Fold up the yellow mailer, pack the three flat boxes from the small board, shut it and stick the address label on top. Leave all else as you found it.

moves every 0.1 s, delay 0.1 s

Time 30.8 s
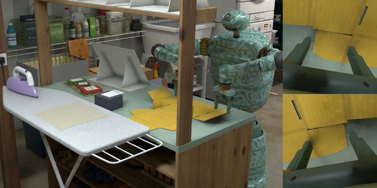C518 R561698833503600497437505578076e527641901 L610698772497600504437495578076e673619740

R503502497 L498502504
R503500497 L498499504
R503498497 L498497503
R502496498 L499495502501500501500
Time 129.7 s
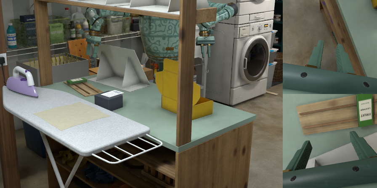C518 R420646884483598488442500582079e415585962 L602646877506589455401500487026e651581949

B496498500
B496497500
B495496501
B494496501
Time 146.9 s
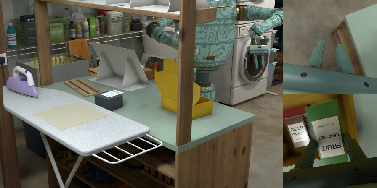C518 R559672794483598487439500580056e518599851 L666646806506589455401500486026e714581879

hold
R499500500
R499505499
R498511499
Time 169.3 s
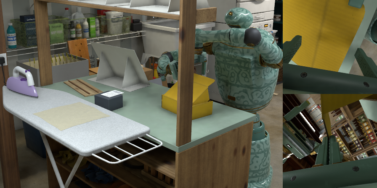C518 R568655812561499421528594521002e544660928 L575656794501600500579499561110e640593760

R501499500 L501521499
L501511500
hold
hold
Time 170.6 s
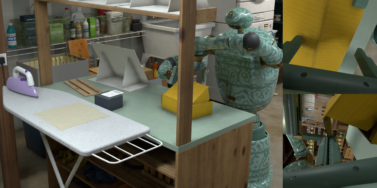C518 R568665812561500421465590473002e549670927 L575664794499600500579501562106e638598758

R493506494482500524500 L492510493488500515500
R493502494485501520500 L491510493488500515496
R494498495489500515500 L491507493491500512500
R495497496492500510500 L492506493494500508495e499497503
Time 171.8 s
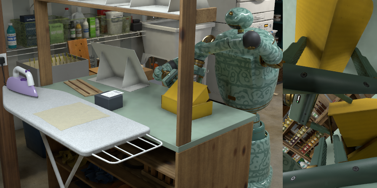C518 R560667813561500420431551448015e550673925 L568670788473594479574534558091e638597758

R487488518509498517500 L500501499499500503500
R489478512517497533505 L499503499496500505490
R483476511520498540500 L498504498494500507500
R473479513521498541504 L499506498493500509490
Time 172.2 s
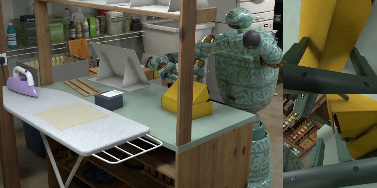C518 R554662821559526424421538452024e545660931 L567670787468591475572541556084e639596758

R465483513521498541500 L498507497491500512500
R461486513521498541503 L499509498491500511490
R464488512520498538500 L501507500500501500490
R469490510518498534503 L505506503510501487490
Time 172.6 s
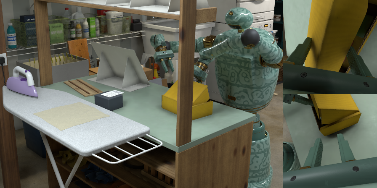C518 R540654826527576441410498456031e538639925 L566672786452579462562561549070e637594761

R476493507516498530500 L506508505515501481500
R482495505513498525500 L508512506517500480500
R491497503508499515500 L504505504511500487500
R498499501 L502503502
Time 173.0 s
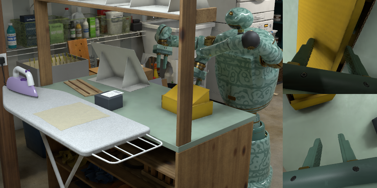C518 R529651830489591461419469450034e537626920 L568674788469592476572540557062e638598758

R501500500501499501500
L501501501502500499500
hold
hold
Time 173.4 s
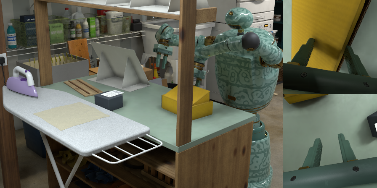C518 R528651830485592464421466448034e536625919 L568674788473594479574534558062e637599758

hold
L503504502506500492503
L505506504512500484507
L506508505515500481500
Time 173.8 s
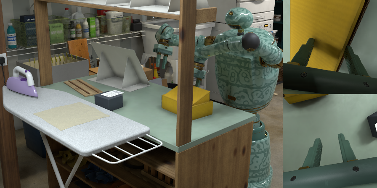C518 R528650830485592464421466448034e536625919 L569674788478596482576529559063e637599758

L506507505514500483506
L505507504512500485500
L504507503510500488500
L502506502507500491500
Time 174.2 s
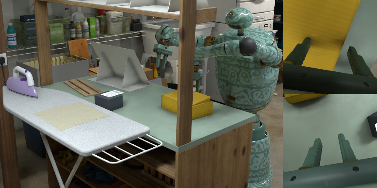C518 R528651830485592464421466448034e536625919 L571677790503600502579497561075e633606758

L502505501505500494500
L501503501
L501502501501500499503
hold
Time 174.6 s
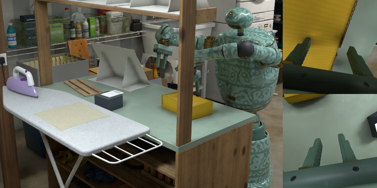C518 R528651830485592464421466448034e536625919 L571679790512599510578485561075e631609759

L501501501
hold
hold
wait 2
R492502497 L500496500
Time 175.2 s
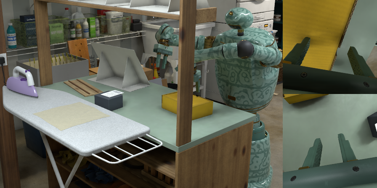C518 R528651830485592464421466448034e536625919 L571679790512599510578485561078e631609759

R482504494500500500503 L500489500
R470507490 L500480500
R461509488500500501500 L502474499
R453510484499499505500 L505473492
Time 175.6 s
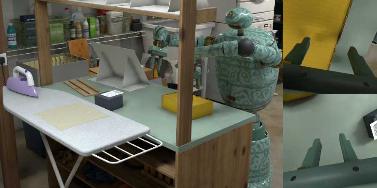C518 R518653827485592464421467448037e536625916 L571673790512599510578485561078e631607760

R446511482497498509500 L509475484
R443511481496497514500 L514481477
R444511482496496518503 L516486472
R451508483496495519500 L517490471500498500500
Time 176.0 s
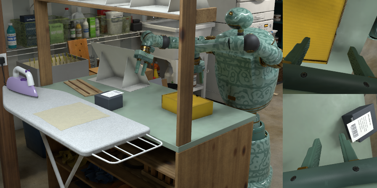C518 R494658818473587460429454447039e535628907 L576663782512599510578485561078e637601757

R460506486496496517500 L517493471501494500500
R471503490496497515500 L517494471503484501500
R480501493497497512500 L516495471504474502500
R490499497498498508500 L516496472505469502500
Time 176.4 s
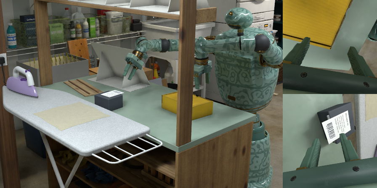C518 R478661813457577453445436446040e535632902 L583660769508599515566484573078e648599749

L516496472505468502500
L515497471505468502500
R501499500 L515497471506469503500e536506485
L515497471506469503500
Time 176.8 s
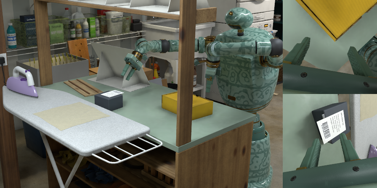C518 R477661812454574452449433446040e535634903 L590659756494597524525478594078e663603740

L515496470505469503500
L515497470505469502500
L515497471505469502500
L512497474505471502500
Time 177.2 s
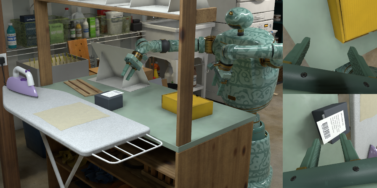C518 R477661812454574452449433446040e535634903 L596658743478594525479470593078e679606735

L510497478504474502500
L507498484503477502500
L505498489503481502500
L503499495502489501500
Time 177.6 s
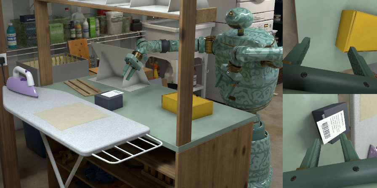C518 R477661812454574452449433446040e535634903 L600657734465592520447463577078e690610733

hold
hold
hold
L500499500
R500502501498500501500
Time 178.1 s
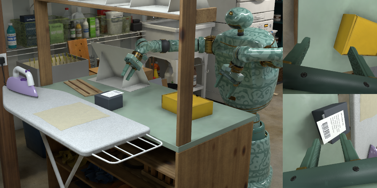C518 R477661812454574452449433446040e535634903 L600657733464591519443462573078e692610733

R498507502496500503500
R496512503494500506500
R496518504492499508500
R494523503491499508500
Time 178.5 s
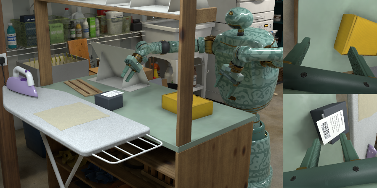C518 R476664813450569448452428450040e535637906 L600657733464591519443462573078e692610733

R490525499491499508500
R488523493493500506500
R487517489
R489512489499500501497
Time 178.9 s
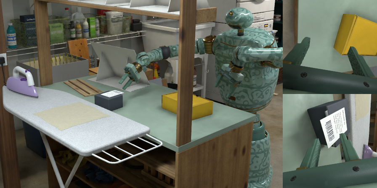C518 R471675812444557440461418459040e537647909 L600657733464591519443462573078e692610733

R493507492500500501497
R496504496
R498501499500500500500
R500500500
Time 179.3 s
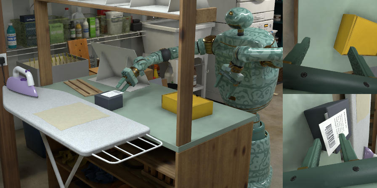C518 R467679808443556440462417460037e537649904 L600657733464591519443462573078e692610733

hold
R501499500500500500463
hold
hold
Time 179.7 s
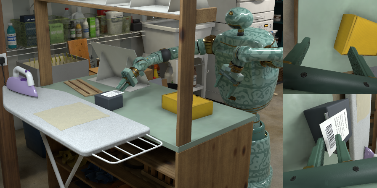C518 R467679808443556440461417460008e537649904 L600657733464591519443462573078e692610733

hold
hold
hold
R501501501
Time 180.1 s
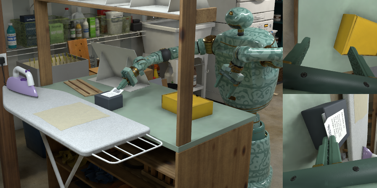C518 R467678808442554439462416461001e537649904 L600657733464591519443462573078e692610733

R501496501
R500488500
R499478499 L501499501
R496469496
